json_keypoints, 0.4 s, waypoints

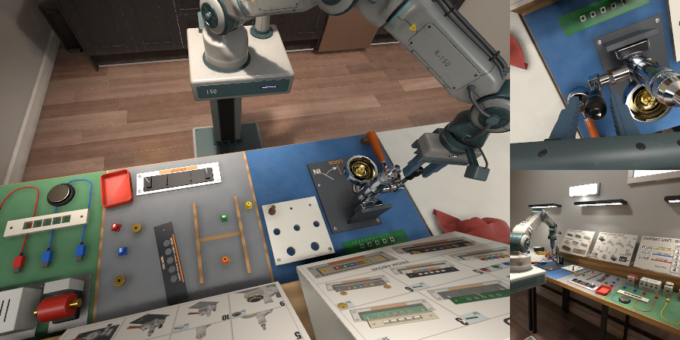R 606 407 200, 0 0 -100, -22 -97 0, 37. Base. Camera 826 -71 707, -48 14 -87, 18 98 6
{"arm": {"points": [606.0, 407.7, 320.1, 612.0, 435.1, 200.0, 599.3, 379.4, 200.3]}, "base": [0.0, 0.0, 0.000]}

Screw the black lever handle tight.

{"arm": {"points": [606.1, 408.0, 320.9, 588.4, 430.9, 201.0, 622.7, 385.1, 200.8]}}
